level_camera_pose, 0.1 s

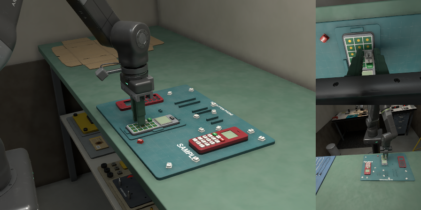R -81 474 989, 0 100 0, -43 0 90, 20. Base. Camera 507, -3 40 91, 100 6 0
R480618497500600500457500590020 B500500500

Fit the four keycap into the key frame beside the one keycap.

R480618497500600500457500590027
